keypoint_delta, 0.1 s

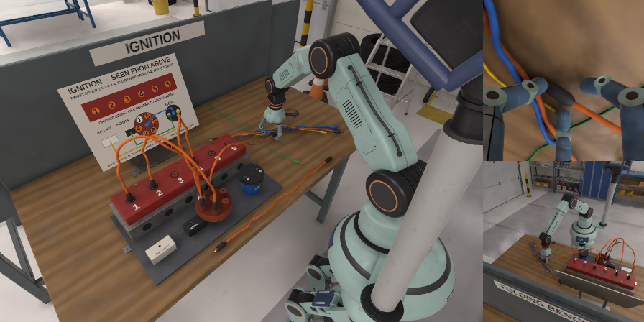R 149 760 968, 3 100 4, -61 5 -79, 43, tips 0 -30 147, 26 15 146, -26 15 147. Base. Camera 1621, 0 69 72, 100 -1 0

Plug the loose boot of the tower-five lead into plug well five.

R500503501497501496503500503i500500500m500500500 B500500500
